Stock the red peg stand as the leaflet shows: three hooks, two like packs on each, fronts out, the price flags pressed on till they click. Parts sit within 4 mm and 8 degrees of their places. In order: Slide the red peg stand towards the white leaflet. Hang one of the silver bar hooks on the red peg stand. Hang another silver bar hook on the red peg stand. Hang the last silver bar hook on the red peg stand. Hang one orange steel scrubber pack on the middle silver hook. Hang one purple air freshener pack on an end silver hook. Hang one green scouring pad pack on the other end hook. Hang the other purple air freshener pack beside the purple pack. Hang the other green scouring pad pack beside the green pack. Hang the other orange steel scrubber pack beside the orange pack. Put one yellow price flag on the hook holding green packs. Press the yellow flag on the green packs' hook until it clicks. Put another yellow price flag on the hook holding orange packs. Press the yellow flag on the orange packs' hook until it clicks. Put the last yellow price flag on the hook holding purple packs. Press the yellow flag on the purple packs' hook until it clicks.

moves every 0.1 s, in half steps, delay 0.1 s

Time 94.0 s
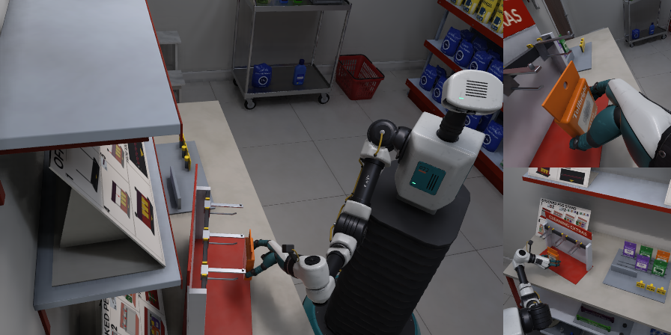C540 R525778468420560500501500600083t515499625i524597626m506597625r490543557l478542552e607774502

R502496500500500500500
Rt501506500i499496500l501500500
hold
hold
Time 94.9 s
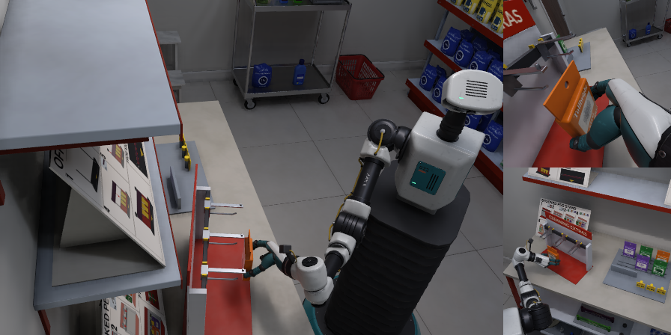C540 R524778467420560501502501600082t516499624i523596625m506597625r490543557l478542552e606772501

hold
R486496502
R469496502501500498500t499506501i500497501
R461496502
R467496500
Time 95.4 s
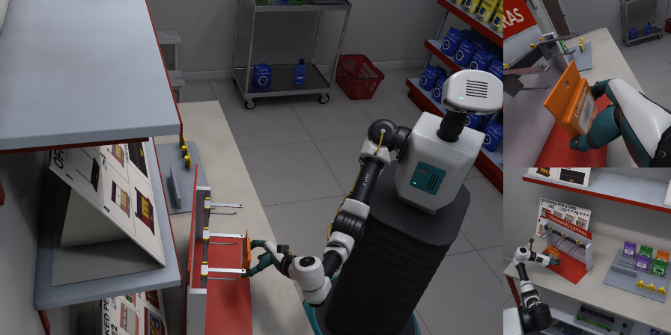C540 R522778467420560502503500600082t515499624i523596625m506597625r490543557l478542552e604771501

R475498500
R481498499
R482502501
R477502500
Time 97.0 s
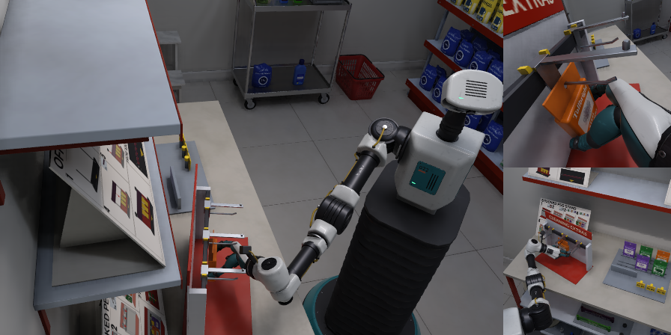C540 R499780466421561502502500600083t516499625i523597626m506597625r490543557l478542552e589753498

Rt498506501
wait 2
Rt499503500i500498500m500499500
Rt501500500i500499500m500499500
Rt500498500i500502500m500502500
Rt500496500i500505500m500505500
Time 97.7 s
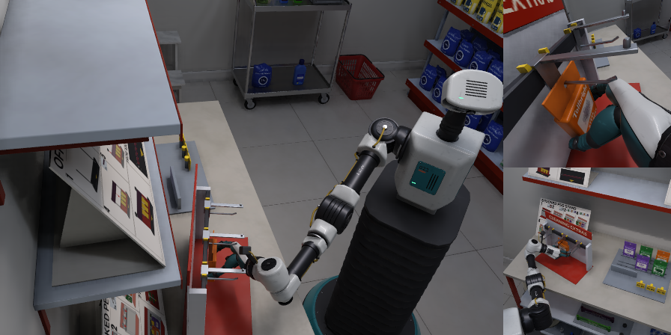C540 R499780466421561502502500600084t517498625i524597625m506597625r490543557l478542552e589752497

Rt499491499i500506500m500509500r500499502l500499501
Ri500505499r500497503l500498503
Ri500504499r500497504l500499502
Rt499499500r500499506l501499505
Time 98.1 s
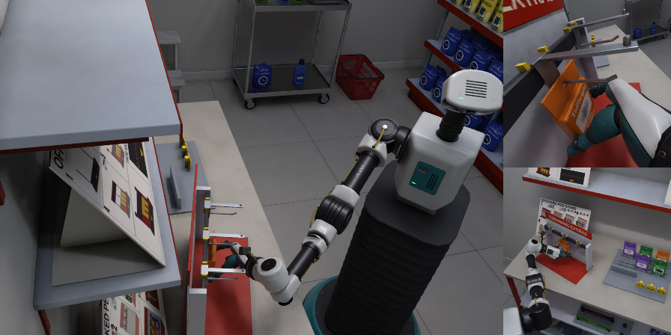C540 R499780466421561502502500600096t516489623i524603625m506605626r490541559l478540554e589753498

Rt499499500i500503499
Rl500499504
Rr500500502l500500502
Rr500500502l500500502
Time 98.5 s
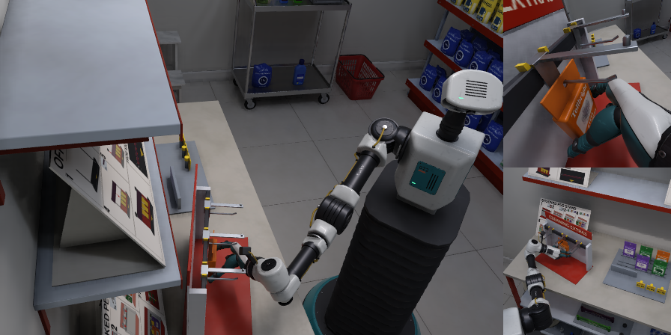C540 R499780466421561502502500600096t515488623i524606624m506606626r490540564l479539558e589753498

R513494503
R530494503
R556496502
R582498504
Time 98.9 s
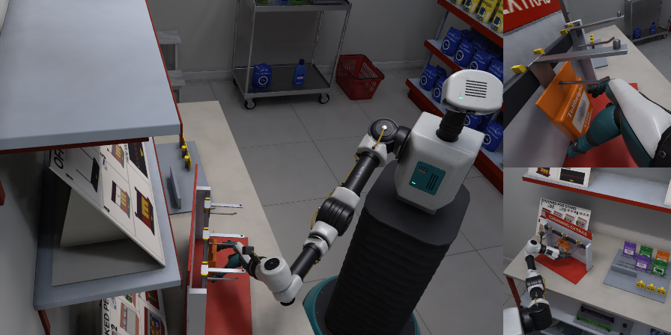C540 R502780466421561502502500600096t515488623i524606624m506606626r490540566l479539560e590756498

R597498508500498502500
R600496518501496504500
R579496536499488504500
R540496560498478509500
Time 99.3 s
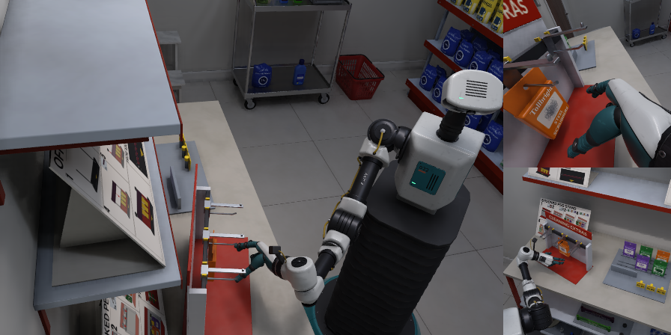C540 R520780469420560500500500600096t515488623i524606624m506606625r490540566l479539560e602771502

R507496577499470511500
R493492584499468513500
R493490576499468513500
R496490565499472513500
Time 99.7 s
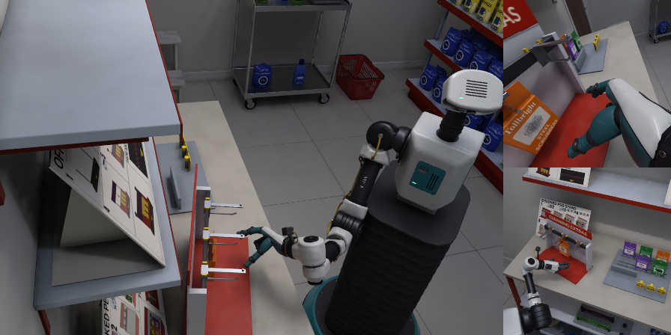C540 R521779483418555482479501598096t515488623i524606624m506606625r490540566l479539560e610787518

R500492549500480508500
R501494535500486506500
R500496523501492504500
R501498512500496502500
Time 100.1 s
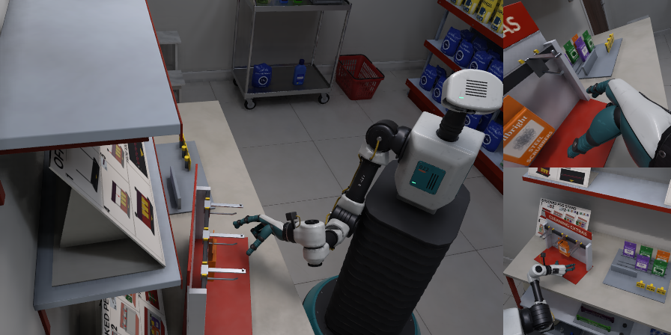C540 R520779491419550470466500594096t515488623i524606624m506606625r490540566l479539560e612795532

hold
hold
hold
B500495492
B499485478
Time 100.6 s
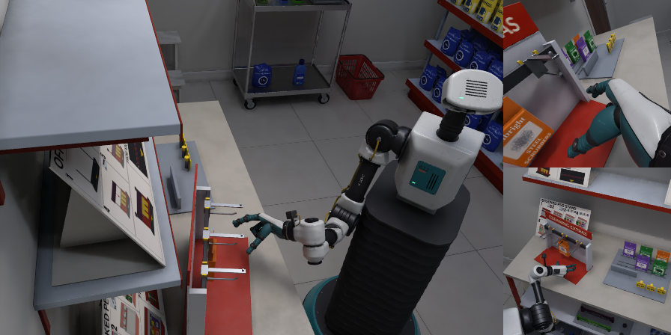C540 R520779492419550470465500594096t515488623i524606624m506606625r490540566l479539560e612796535

B498473462
B498464448
B497457437
B496452430
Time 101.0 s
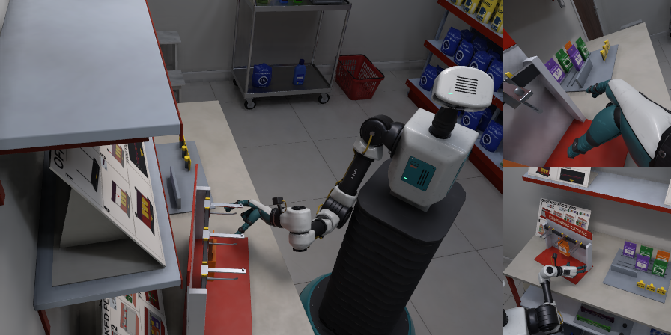C540 R509778513416550478475500597096t515488623i524606624m506606625r490540566l479539560e603796547

B495451428
B496453431
B497458438
B497466450
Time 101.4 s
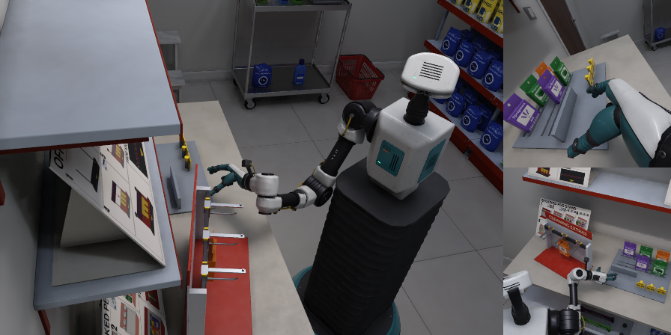C540 R490779560414550495494500600096t515488623i524606624m506606625r490540566l479539560e591796574

R504494493 B498476464
B499488482
hold
hold
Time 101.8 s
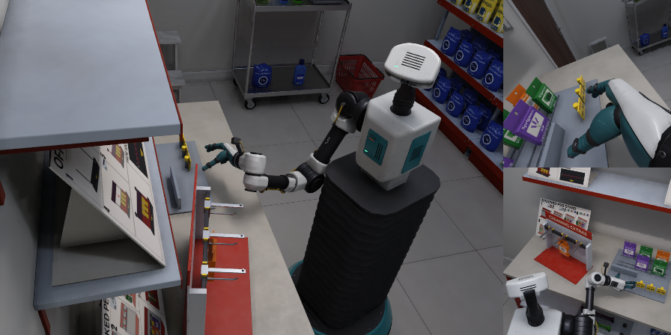C540 R485779587414550504505500600096t515488623i524606624m506606625r490540566l479539560e587796588

hold
hold
hold
hold
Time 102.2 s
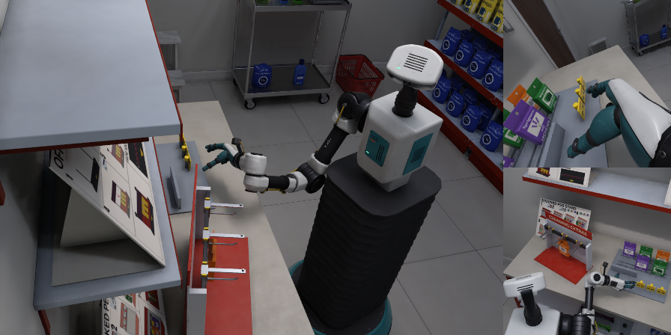C540 R486778585414550505505500600096t515488623i524606624m506606625r490540566l479539560e586796588

hold
hold
R475498500500494502500
R443500502500488506500
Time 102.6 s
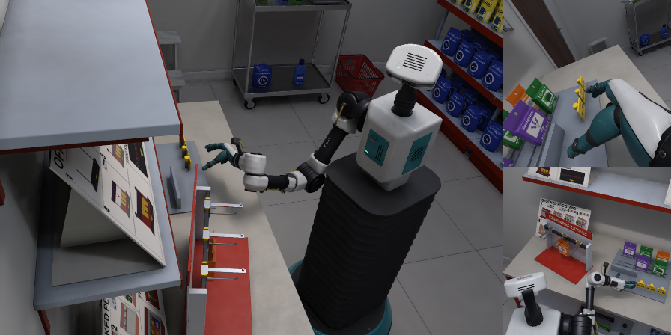C540 R485779586414550505505500600096t515488623i524606624m506606625r490540566l479539560e586796588

R411502506500484508500
R394504506501480510500
R386502506501478510500
R390500505499478511500
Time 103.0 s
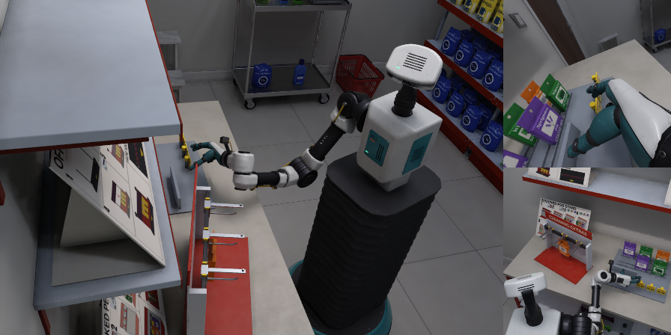C540 R470780586411546496496500600096t515488623i524606624m506606625r490540566l479539560e578793594

R404498506498480509500
R421498506498482507500
R441498505500486506500
R462498504499490504500
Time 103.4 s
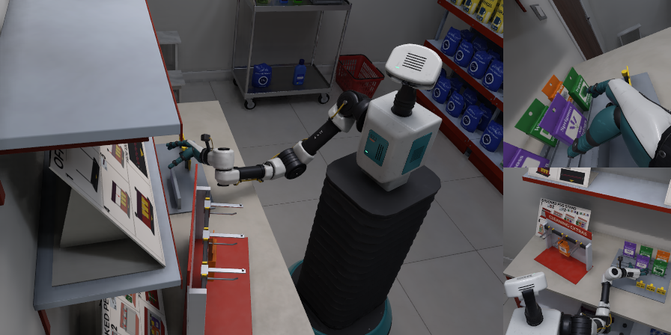C540 R449780587410541484482500598096t515488623i524606624m506606625r490540566l479539560e567787598

R482498501
hold
hold
hold
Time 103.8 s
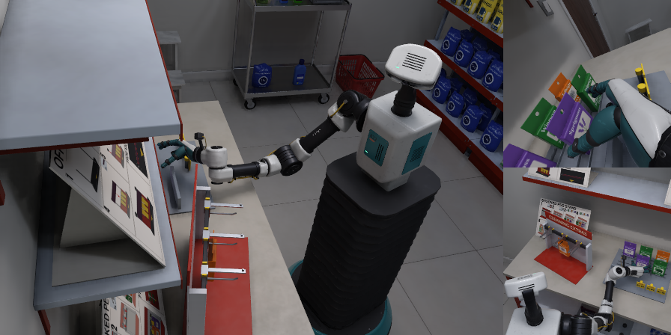C540 R444780587410539480478500598096t515488623i524606624m506606625r490540566l479539560e564785599

R486500495
R471506493
R462510489
R464510489
R471506491
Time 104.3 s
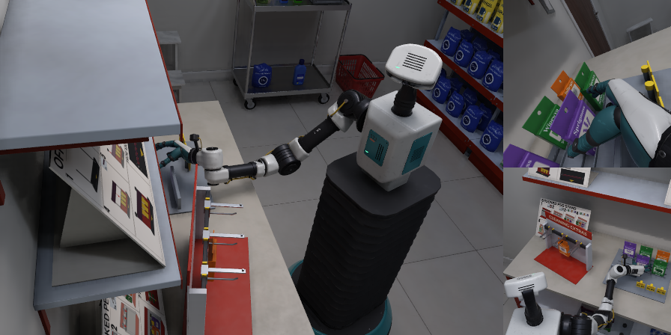C540 R439782586410539480478500598096t515488623i524606624m506606625r490540566l479539560e561782596

R478502493
R491500496
hold
R504496499
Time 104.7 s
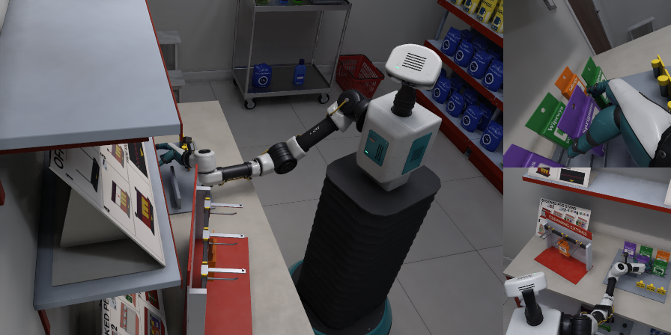C540 R434784585410539480478500598096t515488623i524606624m506606625r490540566l479539560e557778593

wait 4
R502494500
hold
R502494500
hold
hold
Rt500512501i500488501m500489500
hold
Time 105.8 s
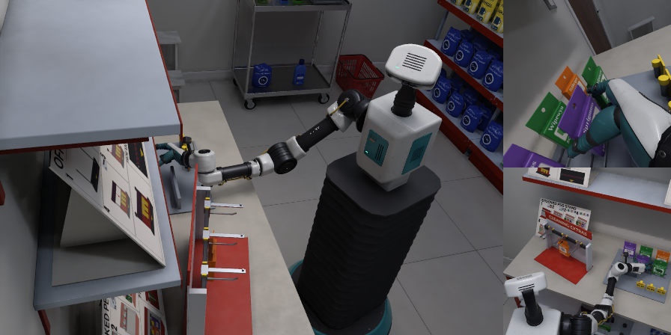C540 R433784585410539480478500598096t515488623i524605625m506605626r490540566l479539560e557778593

Rt500513501i500488500m500489500
Rt500501501i500502500m500501500
Rt501505502i500501501m500501500r500500498l500500499
Rt501511502i499497501m500498500r500500497l501500497
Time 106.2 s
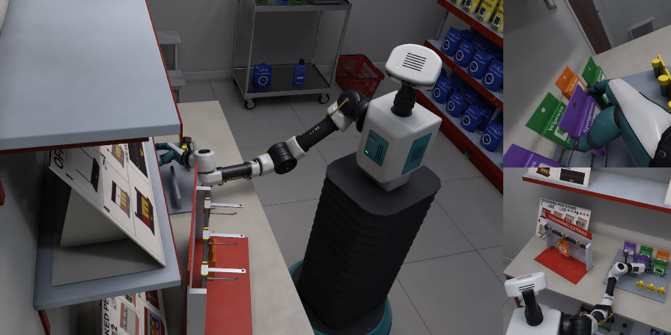C540 R433784585410539480478500598084t515497625i524596625m506596626r490540566l479539560e557778593

Rt500512501m500495500r500500497
Ri499494501r500500497l501501497
R502488500t499511500i500494501m500494500r500500497
R502472500i500493501r500500497l500500498
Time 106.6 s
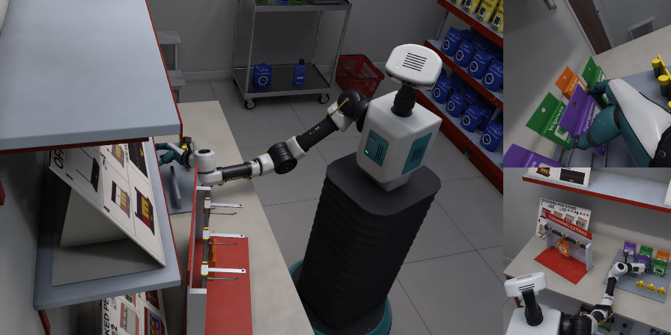C540 R433784585410539480478500598081t515500625i523596626m506596625r490540562l479540556e557778593

R504446501t500511501r500500497l500500498
R511420501t501511501l500500498
R527410501500502502500r500501497l500501498
R551414499501506504500
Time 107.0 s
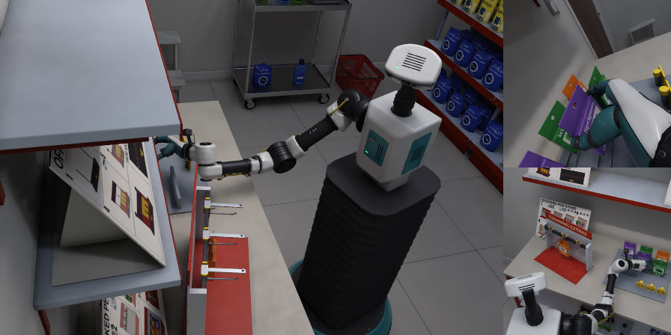C540 R434776585410539480478500598081t514500625i524595626m506596625r490540559l479540554e556777593

R578434499501510504500t502512501l500501498
R600450497501514504500
R615468498500516502500r499501499
R619482499500516500500
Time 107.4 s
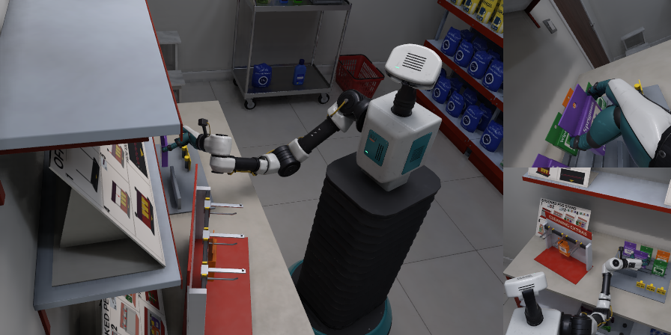C540 R450761585408537486485499599081t515500625i524596626m506596625r490541557l478541552e561781593

R618492501500516498500
R616498503500516498500r500502499
R608504503501514498500
R592506503501514498500
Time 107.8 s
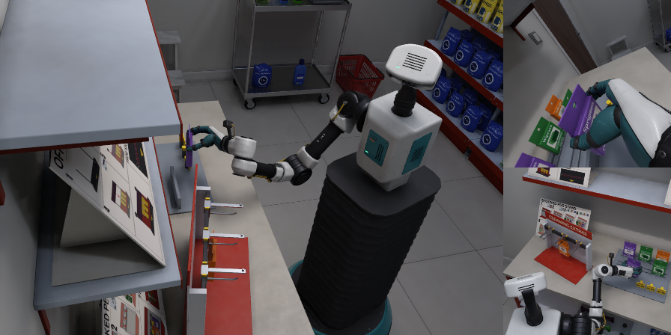C540 R473760586408538496495500600081t515500625i524596626m506596625r490543556l478541551e573790591

R573508502500512498500
R552506501500508498500
R533504500500506500500
hold
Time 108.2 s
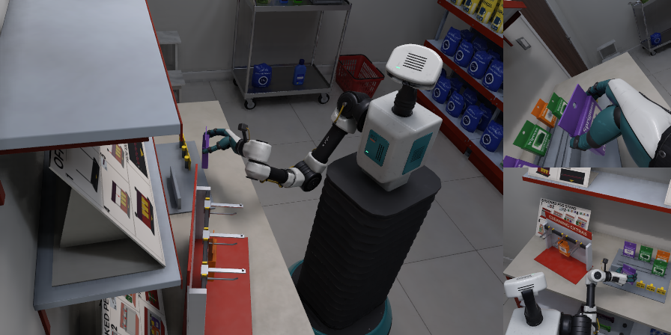C540 R486762587408540502502499600081t515500625i524596626m506596625r490543556l478541551e583794588

hold
hold
hold
B500500501
B497504509
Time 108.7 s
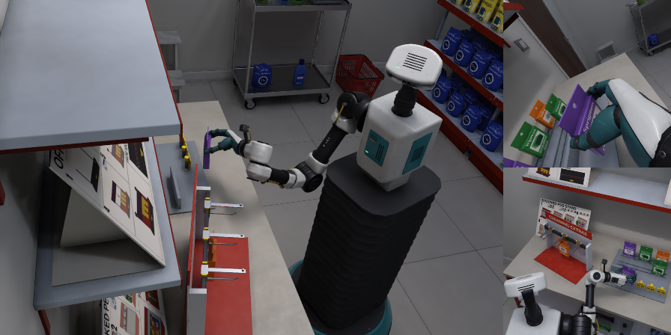C540 R486762587408539503503499600081t515500625i524596626m506596625r490543556l478541551e584795588

B493512523
B487521539
B483529554
B479534565
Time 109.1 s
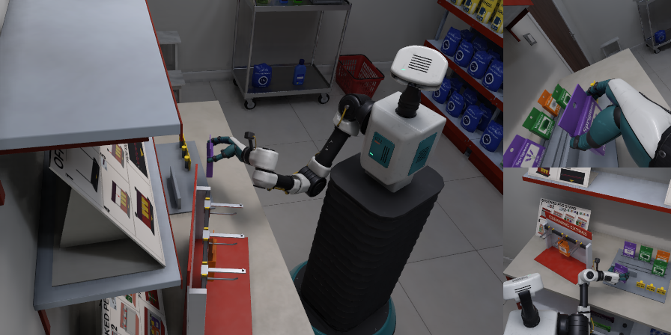C540 R491763572408539496495500600081t515500625i524596626m506596625r490543556l478541551e588795582

B477536571
B476536573
B477535569
Rt500512501i500495501 B480531561
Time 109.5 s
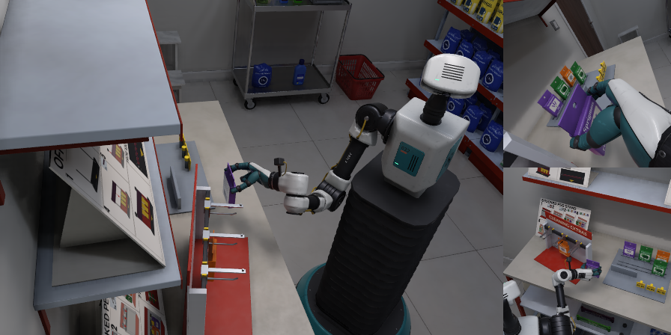C540 R511762534411539477475499597081t515500625i524595626m506596625r490543556l478541551e602795564

B484525549
B489518535
B494510519
hold
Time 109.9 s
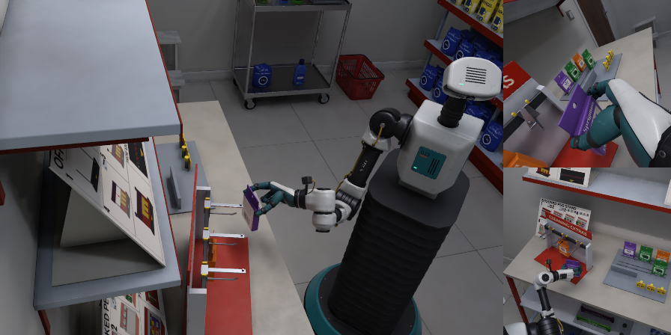C540 R528762512414539466463499593081t515500625i524596626m506596625r490543556l478541551e615795553

hold
hold
hold
hold
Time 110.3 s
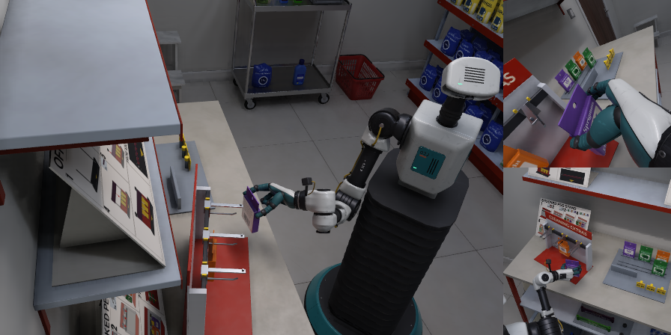C540 R527763512415539466462499593081t515500625i524596626m506596625r490543556l478541551e616795552

hold
hold
hold
R501500489500508500500t501510501m500495500
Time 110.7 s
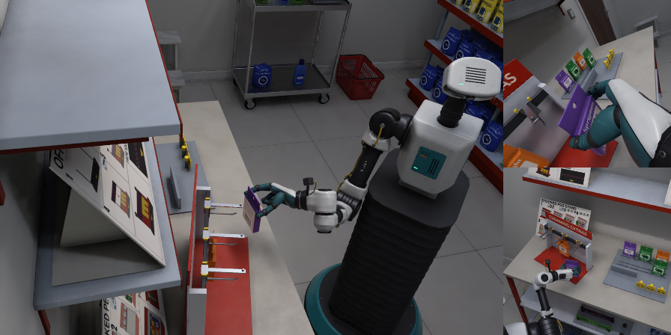C540 R528762512415539466462499593081t515500625i524596626m506596625r490543556l478541551e617795552

R502502477500516500500t501509501i500496500m500496500
R502508460500526500500t501508501m500497500
R501510454500532502500i500497500
R496508452500534502500t500507501
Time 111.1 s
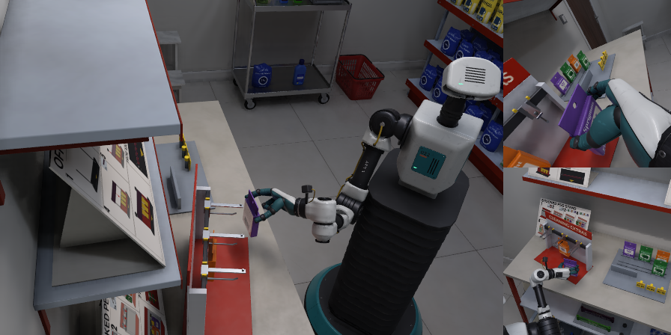C540 R527764507411539477474499597081t515500625i524596625m506596625r490543556l478541551e617792546

R493506456500532502500t500506501m500497500
R489500464500526502500
R489498472500520502500
R489494480500516500500m500498500r500500501
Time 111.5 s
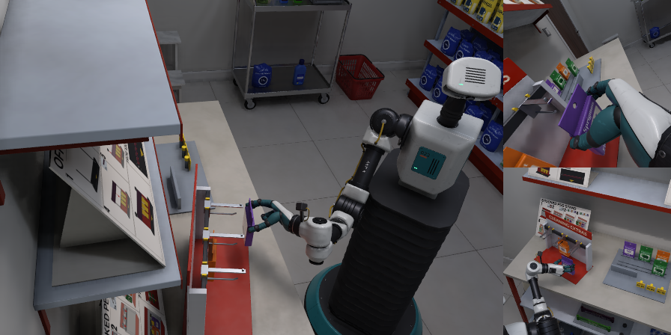C540 R525765500408538496495498600082t515499625i524596625m506596625r490543556l478541551e613784533

R493494487498512499500
R497494495
R500496498500500500500
hold
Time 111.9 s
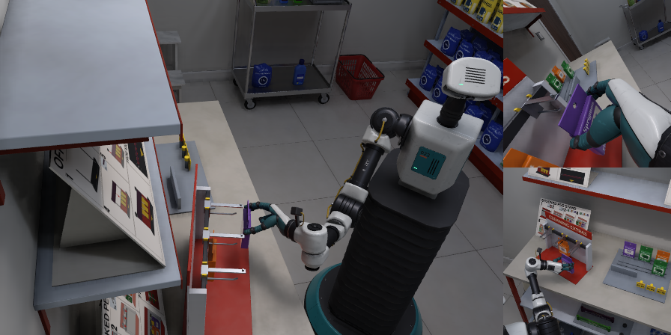C540 R523765497408538502502499600082t515499625i524596625m506596625r490543557l478541551e610778529

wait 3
R504496499
R504498499t501505500r500499500l500500501
hold
hold
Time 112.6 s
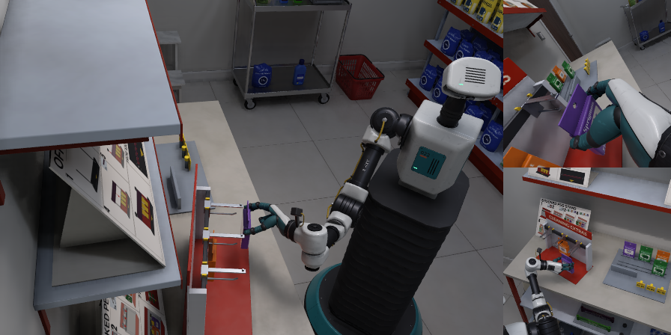C540 R523765497408538502502499600082t515499625i524596625m506596625r490543557l478541552e610778529

Rt501507500m500496500
hold
R500496500
R487496499500502500500
R473496499500502498500
